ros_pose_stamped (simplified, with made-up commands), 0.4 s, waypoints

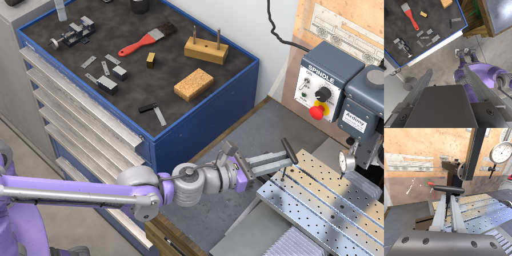R 599 -196 200, 99 4 -14, 4 -100 0, 10. L 226 289 377, 0 0 -100, 0 -100 0, 80. Camera 158 -798 1182, 22 60 -77, 94 -35 -1
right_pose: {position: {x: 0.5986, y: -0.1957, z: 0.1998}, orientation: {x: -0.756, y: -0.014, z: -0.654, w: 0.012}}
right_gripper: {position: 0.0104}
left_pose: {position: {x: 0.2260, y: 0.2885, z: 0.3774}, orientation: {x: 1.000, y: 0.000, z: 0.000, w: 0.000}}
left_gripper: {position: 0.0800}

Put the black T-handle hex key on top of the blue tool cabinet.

right_pose: {position: {x: 0.5991, y: -0.1954, z: 0.2078}, orientation: {x: -0.756, y: -0.013, z: -0.654, w: 0.011}}
right_gripper: {position: 0.0004}
left_pose: {position: {x: 0.2261, y: 0.2883, z: 0.3774}, orientation: {x: 1.000, y: 0.000, z: 0.000, w: 0.000}}
